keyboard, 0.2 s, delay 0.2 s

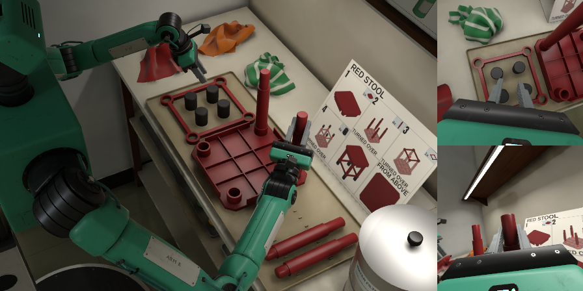R 225 1148 1172, 31 -43 85, 94 0 -35, 29. L -54 1228 1476, 46 89 2, 4 0 -100, 32. Base. Camera 1378, 0 73 69, 100 0 0

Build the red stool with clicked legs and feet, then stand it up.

R> a1 r6 x29
